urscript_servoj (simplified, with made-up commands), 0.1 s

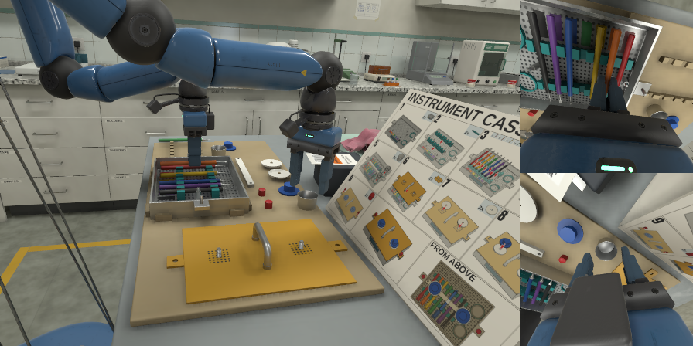R joints -10 43 43 0 -86 -35, 662 -111 67, 0 0 -100, 71 -71 0, 54. L joints -22 5 101 0 -107 22, 438 70 59, 0 0 -100, -1 100 0, 9. Torso joints 782. Base. Camera 395 -731 355, 23 90 -38, 97 -23 6
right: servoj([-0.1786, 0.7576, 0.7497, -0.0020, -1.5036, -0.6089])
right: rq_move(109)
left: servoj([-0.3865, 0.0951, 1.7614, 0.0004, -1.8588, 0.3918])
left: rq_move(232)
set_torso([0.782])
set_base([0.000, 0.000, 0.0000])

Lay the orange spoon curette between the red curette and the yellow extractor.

right: servoj([-0.1788, 0.7571, 0.7502, -0.0019, -1.5034, -0.6080])
left: servoj([-0.3862, 0.0944, 1.7516, 0.0004, -1.8483, 0.3915])
left: rq_move(255)
set_base([0.000, 0.000, -0.0001])
